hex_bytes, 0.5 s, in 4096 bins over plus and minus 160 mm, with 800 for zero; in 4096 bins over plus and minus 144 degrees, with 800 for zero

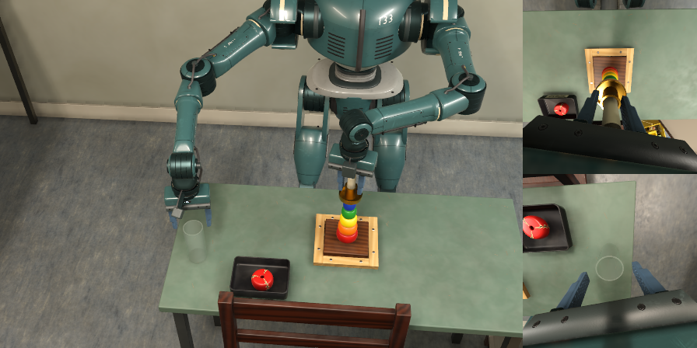R -226 1320 1113, 0 100 0, -100 0 -7, 77. L 185 1240 1150, 1 100 0, 94 -1 -34, 38. Base. Camera 1464, -2 72 70, 100 3 0

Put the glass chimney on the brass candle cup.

8008008008008008004CE7FB7FF7FF8078014A9A75800800800
